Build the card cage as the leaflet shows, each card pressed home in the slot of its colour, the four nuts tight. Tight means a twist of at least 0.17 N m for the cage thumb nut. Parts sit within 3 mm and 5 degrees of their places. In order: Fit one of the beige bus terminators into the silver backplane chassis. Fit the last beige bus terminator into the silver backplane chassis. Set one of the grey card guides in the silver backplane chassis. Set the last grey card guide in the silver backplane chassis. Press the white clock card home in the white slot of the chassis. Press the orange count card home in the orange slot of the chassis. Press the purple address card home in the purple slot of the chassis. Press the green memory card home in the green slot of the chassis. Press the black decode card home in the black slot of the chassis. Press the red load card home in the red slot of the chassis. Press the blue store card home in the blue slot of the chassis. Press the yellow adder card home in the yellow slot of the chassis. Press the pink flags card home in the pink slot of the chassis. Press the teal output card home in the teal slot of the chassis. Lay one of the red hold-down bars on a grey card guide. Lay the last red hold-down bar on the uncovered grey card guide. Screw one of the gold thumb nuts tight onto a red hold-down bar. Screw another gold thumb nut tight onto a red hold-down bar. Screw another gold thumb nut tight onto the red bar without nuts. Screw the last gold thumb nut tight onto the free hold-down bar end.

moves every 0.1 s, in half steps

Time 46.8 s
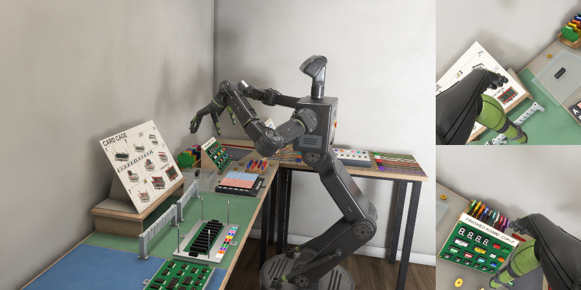C515 R507606773500600501407500537096t515488623i521606624m504606625r487607622l472604602e576579822 L488595661501600500592499462096t515512623i521394624m504394625r487393622l472396602e551592606

R503498501 L503498501
hold
Li501500500r500511501l500502501
Li502500500m501500500r500542494l502524507
Lm502500500r502564467l506554496
Li502500500r503552448l507562468
Lr502524454l504539454
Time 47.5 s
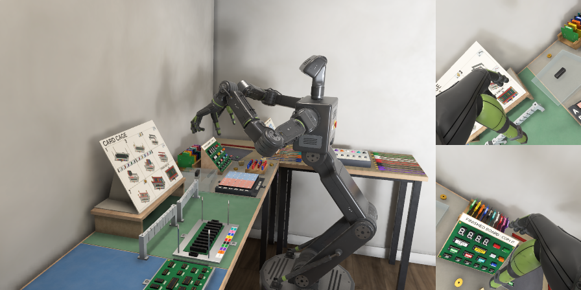C515 R507606773501600501407500538096t515488623i521606624m504606625r487607622l472604602e575579822 L488596661501600500592499462096t515512623i523395624m506394625r489456592l477449599e551592606

Lr501504475l502513462
Ll500499483
Lr500500498
Lr500500498l501500498
Ri501500500r500489501l500498501
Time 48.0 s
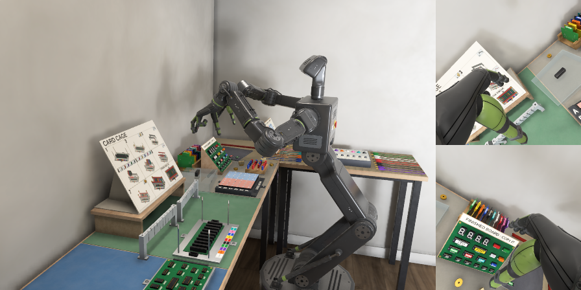C515 R507606773500600501407500538096t515488623i521606624m504606625r487606622l472604602e575579822 L488596661501600500592499462096t515512623i524395624m506394625r490460567l479461560e551592606

Ri502500500m501500500r500458494l502476507
Rm502500500r502436467l506446496
Rm502500500r503448447l507438468
Ri501500500r502476454l504461454
Rr501496475l502487462
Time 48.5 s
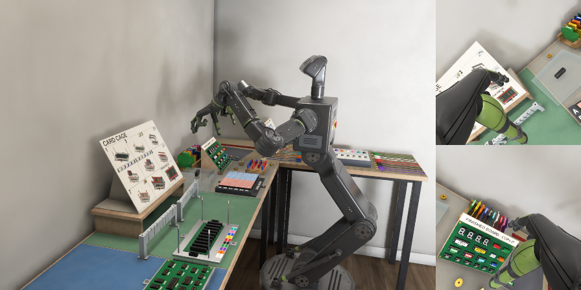C515 R507606773501600501407500538096t515488623i523605624m506606625r490540571l478538570e575579822 L488596661501600500592499462096t515512623i524395624m506394625r490460566l479461560e551592606

Rr500500493l500501483
hold
Rr500500498l501500498 B498501495
B494504483
B488508467
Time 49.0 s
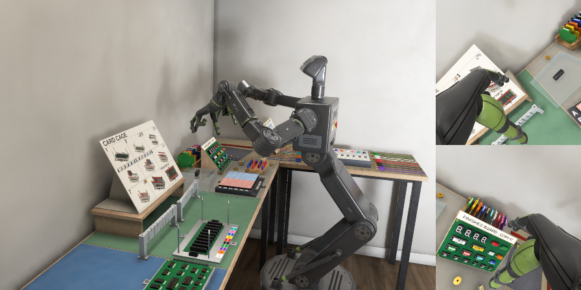C515 R510606776501600501409500541096t515488623i524605624m506606625r490540566l479539560e578579822 L487596665501600500591499458096t515512623i524395624m506394625r490460566l479461560e549592607

B482512452
B478514441
B475516435
B475517432
L502498504 B476517434
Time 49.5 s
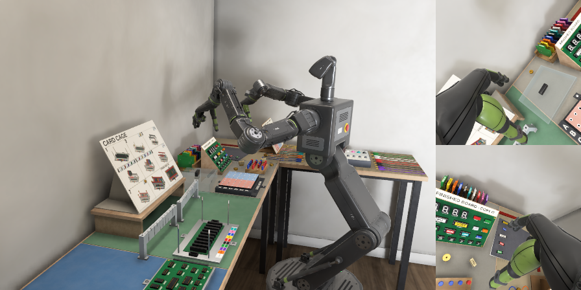C515 R535605787500600501421500561096t515488623i524605624m506606625r490540566l479539560e610579818 L487595685501600500579499438096t515512623i524395624m506394625r490460566l479461560e534592614

B479515441
B482512452
B488508467
B494504483
hold
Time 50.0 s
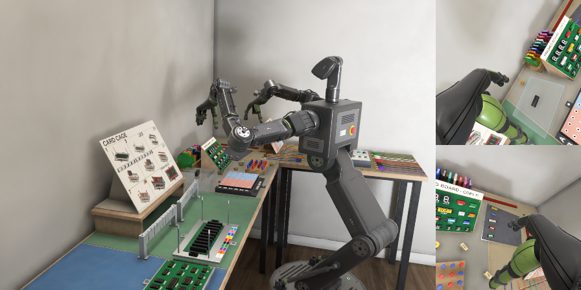C515 R549605792501600501429500571096t515488623i524605624m506606625r490540566l479539560e631579811 L488595696501600500570499429096t515512623i524395624m506394625r490460566l479461560e524592623

hold
hold
hold
hold
R516530505502504499500t500506501i500491501m500493500 Lt500494501i500509501m500507500
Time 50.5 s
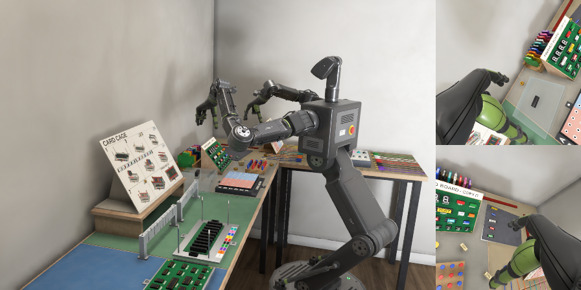C515 R549606792501600501429500571096t515488623i524605624m506606625r490540566l479539560e631579811 L488595697501600500570499429096t515512623i524395624m506394625r490460566l479461560e524592622

R526570516503510496500t500512501i500485501m500488500 Lt500488501i500515501m500512500
R536598522503514496500t500513501i500486501m500488500 Lt500487501i500514501m500512500
R540610525504516495500t500513500i500489500m500488500 Lt500487500i500511500m500512500
R541614524504518495500t500512500i500489500m500488500 Lt500488500i500511500m500512500
R542616521504518495500t500513500i500490500m500488500 Lt500487500i500510500m500512500
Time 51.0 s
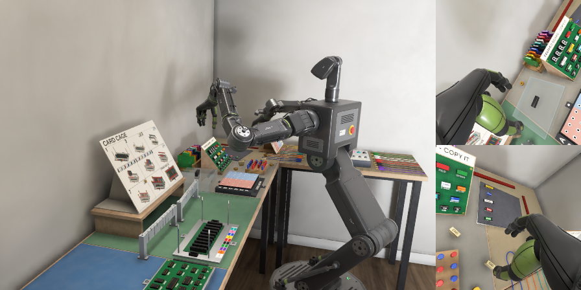C515 R558635798505600504441500581063t515507624i524584626m506587625r490540566l479539560e638591814 L488595697501600500570499429063t515493624i524416626m506413625r490460566l479461560e524592622

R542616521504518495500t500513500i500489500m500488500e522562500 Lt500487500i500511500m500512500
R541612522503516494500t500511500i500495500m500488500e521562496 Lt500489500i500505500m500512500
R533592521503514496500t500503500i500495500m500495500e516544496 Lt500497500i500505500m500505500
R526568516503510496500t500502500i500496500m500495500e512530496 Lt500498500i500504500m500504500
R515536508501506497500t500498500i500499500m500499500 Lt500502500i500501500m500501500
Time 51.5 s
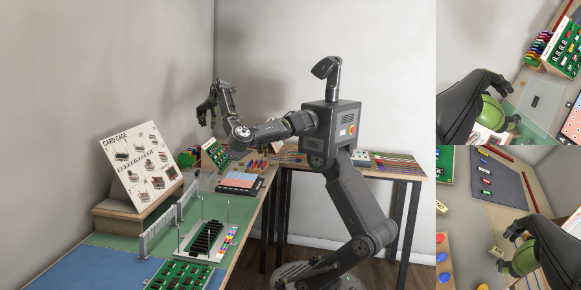C515 R567660804511599506451500587041t515518624i524574626m506574625r490540566l479539560e643604813 L488595697501600500570499429042t515482624i524426626m506425625r490460566l479461560e524592622

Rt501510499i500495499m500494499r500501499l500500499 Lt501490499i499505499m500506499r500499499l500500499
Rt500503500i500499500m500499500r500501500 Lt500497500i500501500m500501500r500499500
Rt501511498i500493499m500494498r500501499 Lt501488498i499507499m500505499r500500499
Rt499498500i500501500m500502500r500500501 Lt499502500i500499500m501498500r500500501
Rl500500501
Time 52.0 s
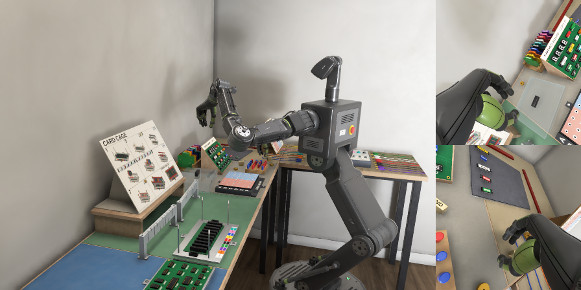C515 R567661804511599506452500588031t516525624i524570625m506571624r490540566l479539559e643605813 L488595697501600500570499429031t516475624i523430625m506429625r490460566l479461559e524592622

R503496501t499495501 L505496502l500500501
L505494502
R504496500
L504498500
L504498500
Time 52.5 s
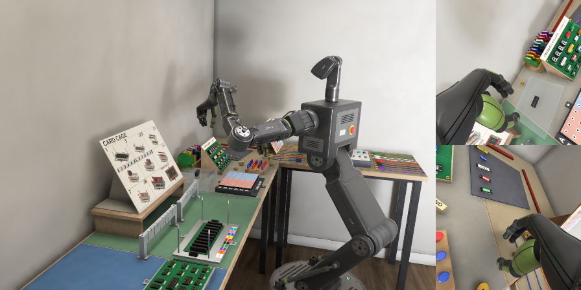C515 R567660804511599506452500588037t515521624i524573625m506573625r490540567l479539560e643605813 L488595697501600500570499429037t515479624i523427625m507427625r490460567l479461560e524592622

R503498501
R507482505501498502500
R518450518501494502500
R535444534500486500500
R558474551500476500500
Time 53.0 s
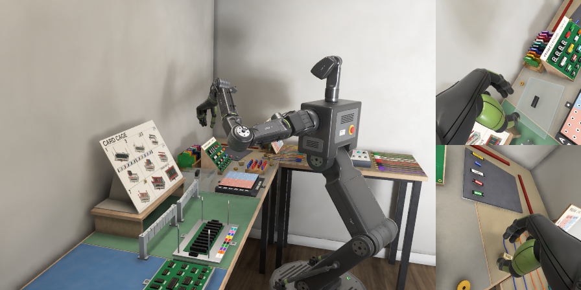C515 R572652809510599507445500584037t515521624i524573625m506573625r490540567l479539560e650600816 L488595697501600500570499429037t515479624i523427625m507427625r490460567l479461560e524592622

R562516554500474500500
R545546540500482500500
R522550520500492500500
R508526507
R503504501
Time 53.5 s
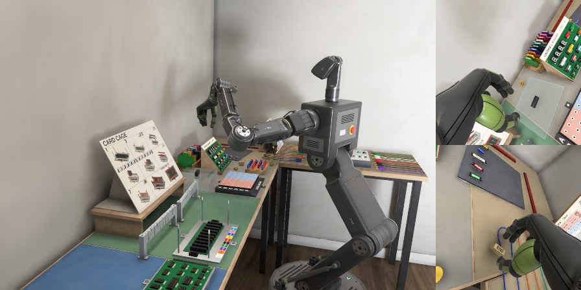C515 R580661817509599508436500577037t515521624i524573625m506573625r490540567l479539560e664601818 L488595697501600500570499429037t515479624i523427625m507427625r490460567l479461560e524592622

hold
hold
R502512504498504501500t500506500i500496500m500496500
R499528507498508501500
R499536507i500496500m500496500
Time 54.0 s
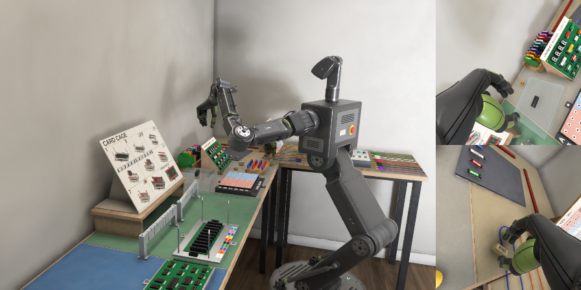C515 R580665818509599507439500579029t515526624i524569625m506570625r490540567l479539560e664603818 L488595697501600500570499429037t515479624i523427625m507427625r490460567l479461560e524592622

R501534502500504500500t500504500i500496500m500496500
R503520501t500504500i500496500m500496500
R502506499t500504500i500496500m500496500
Rt500504500i500496500m500496500
Rt500504500i500496500m500496500
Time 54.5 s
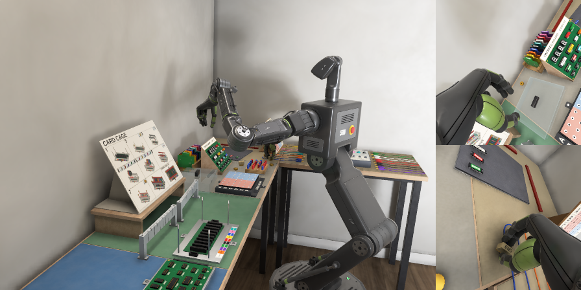C515 R580669818509599507440500580018t515531624i524564625m506564625r490540567l479539560e663605817 L488595697501600500570499429037t515479624i523427625m507427625r490460567l479461560e524592622

Rt500504500i500496500m500496500
R503498501t500504500i500496500m500496500
Rt500504500i500495500m500496500
Rt500504500i500495500m500496500
Rt500499500i500499500m500496500
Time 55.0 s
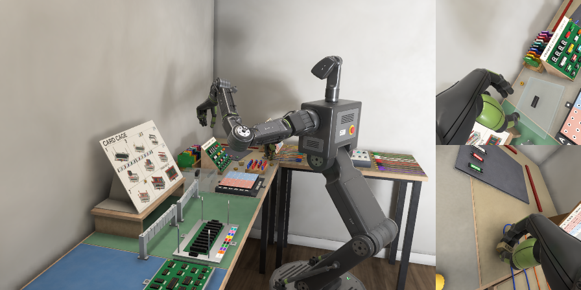C515 R580669818509599507440500580010t515534625i524559626m506559625r490540567l479539560e663605817 L488595697501600500570499429037t515479624i523427625m507427625r490460567l479461560e524592622

Rt500505498i499498499m500499499r500500499l500500499
Rt501513496i499495498m500497498r500500497l500500498
Rt502521493i498492497m500494497l501500497
Rt502520492i499491496m500492496r500500497
Rt502519493i498490497m500491496r500500497l501501497 L503500505
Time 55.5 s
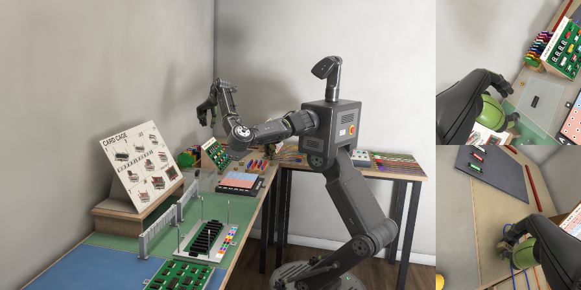C515 R580669818509599507440500580007t515537624i524558625m506559625r490540563l479539557e663605817 L488595697501600500570499429037t515479624i523427625m507427625r490460567l479461560e524592622

Rr500500497 L503506519503502496500
Ri498490497r500500497l501500498 L505514540506506495500e488514524
Rr500500497l500500498 L507522562507508492500e483516536
L514528583509510491500e478520549
Rr500501497l500500498 L522530603509512491500e474516563
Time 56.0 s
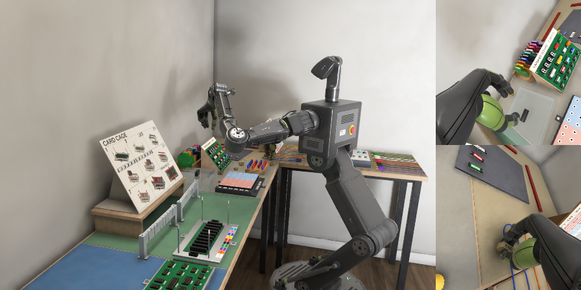C515 R580669818509599507440500580007t515537624i524558626m507559625r490540559l479540554e663605817 L490601713508600505565499424037t515479624i523427625m507427625r490460567l479461560e520596631

L532530619508514489500e472512577
Rl500501498 L544528633507518492500e473508588
L557526641506520495500e477504600
Rr499501499 L570524644503520496500e482494604
L581520640501522502500r500500499e488484607
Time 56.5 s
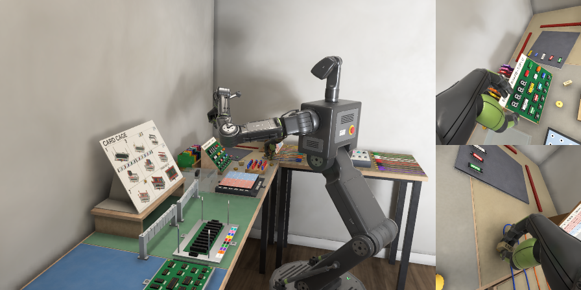C515 R580669818509599507440500580007t515537624i524558626m507559625r490541557l478541552e663605817 L504609751516599506550497414037t515479624i523427625m507427625r490460567l479461560e513597656

Rl500501499 L589516632500522504500e495476604
Rr500501499 L588516619499520507500e501468598
L585514604499518512500e507462593
L579512588498516514500e513462586
L567510569498514514500e515464573
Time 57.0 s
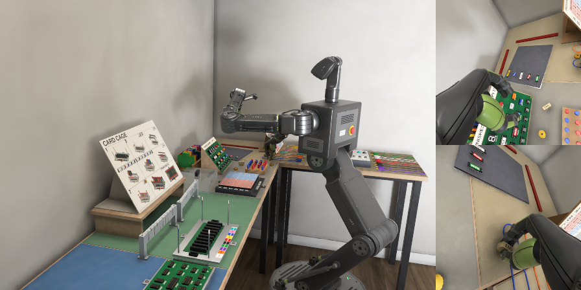C515 R580669818509599507440500580007t515537624i524558626m507559625r490542556l478542551e663605817 L527614780507600501534499406037t515479624i523427625m507427625r490460566l479461560e514588682

L554510553497512513500e516468557
L540508538498508510500e514476540
L527504522499506507500e510486528
L514502509e506494515
hold
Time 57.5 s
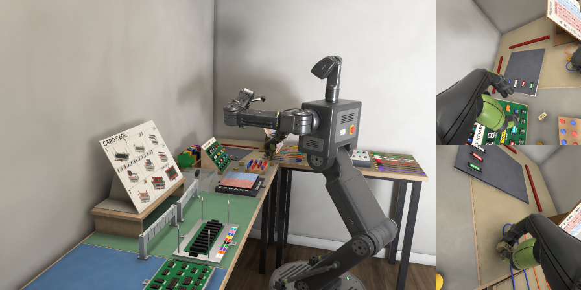C515 R580669818509599507440500580007t515537624i524558626m507559625r490542556l478542551e663605817 L534616788500600499529499404037t515479624i523427625m507427625r490460566l479461560e517582692

hold
hold
hold
hold
L501498497501500502500
L500500496
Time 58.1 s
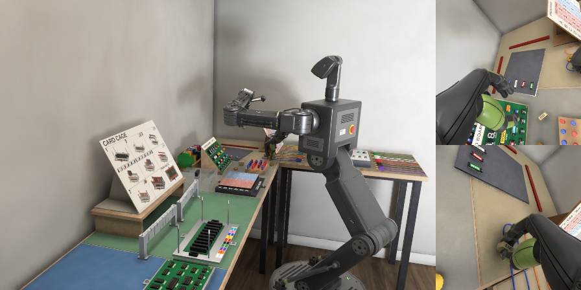C515 R580669818509599507440500580007t515537624i524558626m507559625r490542556l478542551e663605817 L534616788500600500529500404037t515479624i523427625m507427625r490460566l479461560e517582692

Rt503519493m499490496r500501500 L497500495
L498498496
hold
hold
R502466499 L501524497
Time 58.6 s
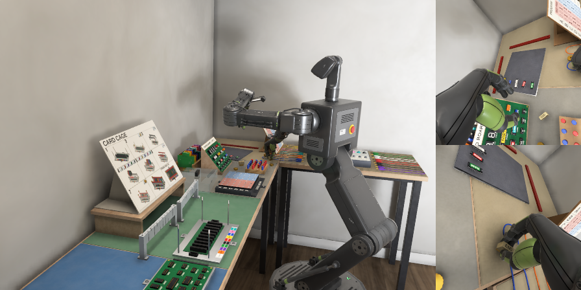C515 R580669818509599507440500580007t516536624i524558626m507558625r490543556l478542551e663605817 L534616787500600500529500404037t515479624i523427625m507427625r490460566l479461560e517582692

R507432501500506500500 L503554496499500503500
R521406505500524500500 L503580496498500505500
R537402510500542500500 L502592499497500508500
R549430515500556500500 L502600499497500508500e505540504
R557466518499562498500 L504600498499500507500
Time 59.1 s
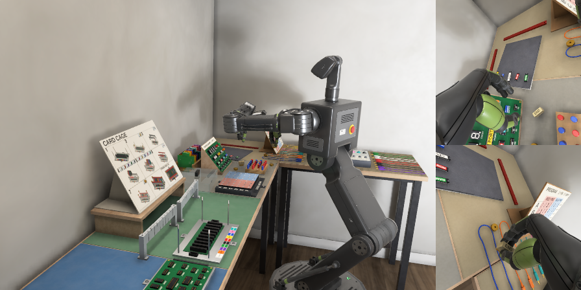C515 R587648820510599504464500593007t516536624i524558626m507558625r490543556l478542551e665597819 L534638787495600498529499404037t515479624i523427625m507427625r490460566l479461560e517592692

R559490519501564497500e498496501 L504598498499500507500
R555502519501562497500e495478503 L502592499499500507500
R545508513499552498500e495476503 L502576499498500505500
R534506509500540500500e496480502 L502554499500500504500
R521502505502522499500e498490501 L501526497
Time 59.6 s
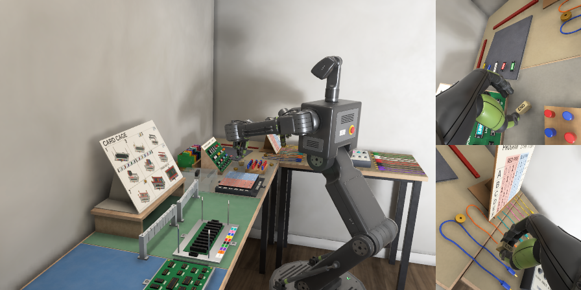C515 R600649824511599498514501599007t516536624i524558626m507558625r490543556l478542551e665593820 L534660787489599497529500404037t515479624i523427625m507427625r490460566l479461560e520603693

Re496496500 L503508496
hold
hold
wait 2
R500498496
R499498494
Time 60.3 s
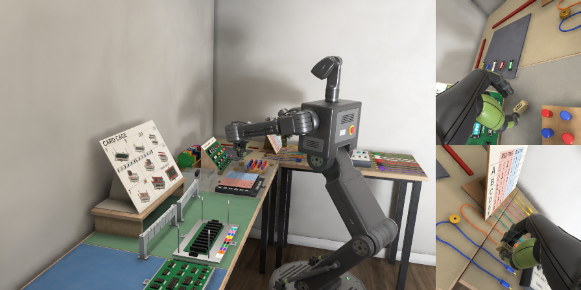C515 R601649825512599498517500599007t516536624i524558626m507558625r490543556l478542551e665592820 L534662787489599497529500404037t515479624i523427625m507427625r490460566l479461560e520603693

hold
hold
R499498498
hold
L500500496500494500500t500496500i500504500m500504500
L499504494500482500500
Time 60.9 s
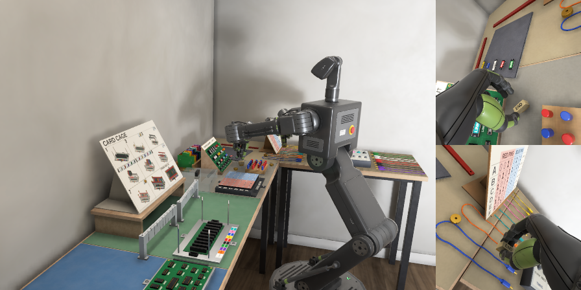C515 R601649824512599498517500599007t516536624i524558626m507558625r490543556l478542551e664592820 L534662787489599497530500405036t515479624i523428625m507427625r490460566l479461560e520603693

L502514495500476500500t500496500i500504500m500504500
L502526495498480501500t500497500i500504500m500504500
L502530495498488501500t500497500i500504500m500504500
L501528497t500497500i500504500m500504500
L501520497t500497500i500504500m500504500
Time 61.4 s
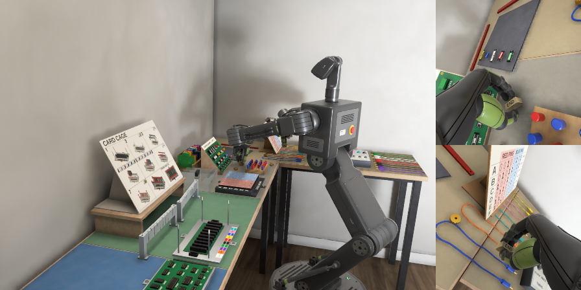C515 R601649824512599498517500599007t516536624i524558626m507558625r490543556l478542551e664592820 L534669786489599494544499410023t515473624i523435625m507435625r490460566l479461560e522608695

Lt500497500i500504500m500504500
Lt500497500i500504500m500504500
Lt500501500i500504500m500504500
Li500505500m500504500
Li500505500m500505500
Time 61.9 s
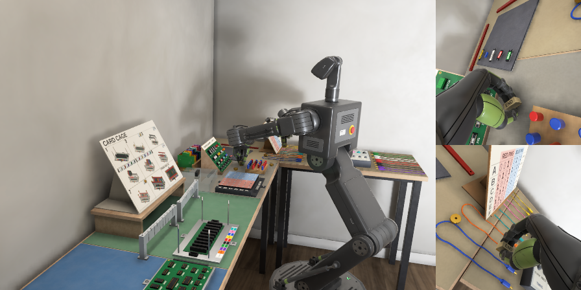C515 R601649824511599498517500599007t516536624i524558626m507558625r490543556l478542551e664592820 L534670786489599494544499410016t515472624i523442625m507441625r490460566l479461560e523609695

Li500505500m500505500
Lt500501500i500505500m500505500
Li500505500m500505500
Li500505500m500505500
Lt501492499i499503499m499502499l500500499
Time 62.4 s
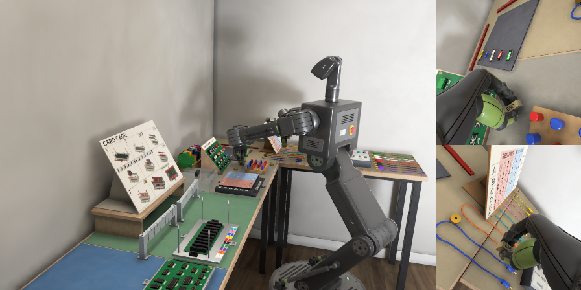C515 R601649824512599498517500599007t516536624i524558626m507558625r490543556l478542551e664592820 L534670786489599494544499410012t515474624i524447626m507447625r490460566l479461560e523609695

Lt501483496i499505497m499504497r500500497l501500497
Lt502477493i498507495m499506495
Lt502481494i498509496r500500497
Lt502482495i497511496m499510495r500500497l501500497
Rt502518493m498490495
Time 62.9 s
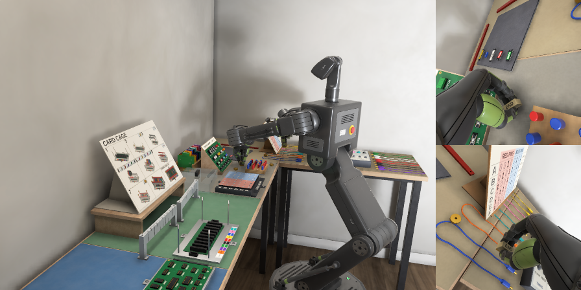C515 R601649824512599498517500599007t516536624i524558626m507558625r490543556l478542551e664592820 L534670786489599494544499410007t515469624i523447626m506447625r490460562l479461556e523609695

Lr500500497
Lt502482494r500500497l500500498
R494496489500506500500i499490496m500492496 L498482496
R484496472500514500500e461488498 L498456496
R472496454500524500500e436480495 L495428487500512500500r500499498l500499498
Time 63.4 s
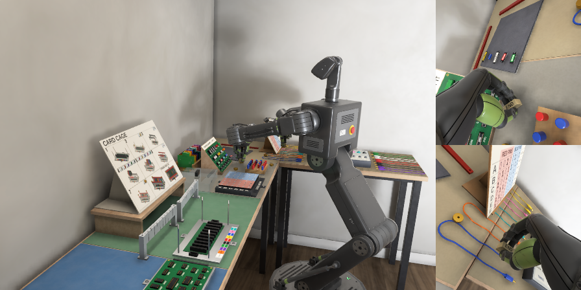C515 R598649821511599497524500597007t516536624i524558625m506558625r490543556l478542551e661591820 L534664786489599494543499409007t515469624i523447626m506447625r490460559l479461553e522607695

R463496441500532500500e417482487 L491410473500530500500
R455496431500538500500e409476482 L483408459500544500500
R453496427500540500500e403466474 L481420449500554500500r499499499l500499499
R457498430499538498500e407468469 L480436447500558500500
R460496435499536498500e417470462 L481442449500558500500e490476463
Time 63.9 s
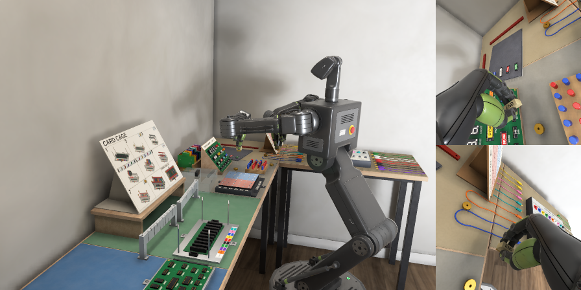C515 R586648802510599493556500583007t516536624i525558625m506558625r490543556l478542551e637584814 L529642775487599500498500400007t515469624i523447626m506447625r490459557l478459551e514593679

R465498446500532500500e432474463 L483456455499552498500t501482494r500499499l500499499e489474445
R473500457500524500500e449480470 L486470464501540497500e493482461
R484496474500514500500e469480480 L492476480502526499500
R496500488500506500500 L500492491
R502498499
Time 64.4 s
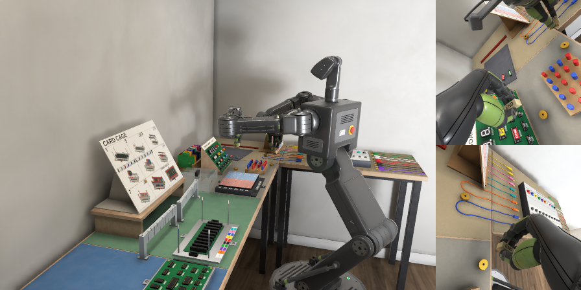C515 R581649794509599492569499573007t516536624i525558625m506558625r490543556l478542551e625579807 L526637768489599504472501404007t514469624i523447626m506447625r490458556l478458550e512590669

R504498500498500501500
hold
hold
hold
R505498502
hold
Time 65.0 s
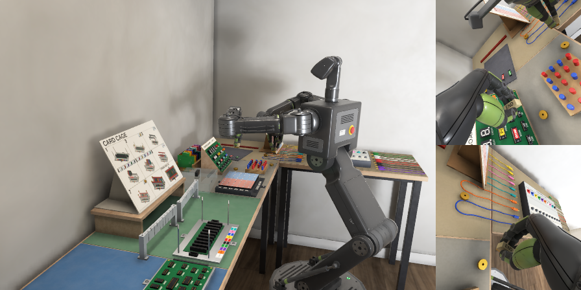C515 R581649794509599492569500573007t516536624i525558625m506558625r490543556l478542551e625579807 L526637768489599504472500404007t514469624i523447626m506447625r490458556l478458550e512590669

hold
hold
B499503503
B496511511
R501498497 B492522522
